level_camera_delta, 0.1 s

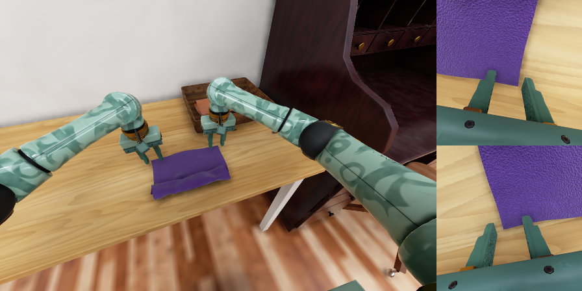R -7 429 428, -7 100 -2, -95 -7 -30, 37. L -230 430 355, 6 100 2, -95 7 -31, 37. Base. Head -14 46. Camera 1239, 0 72 70, 100 0 0

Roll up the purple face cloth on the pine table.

R499510500500500500500 L500510501 B500500500 E501500
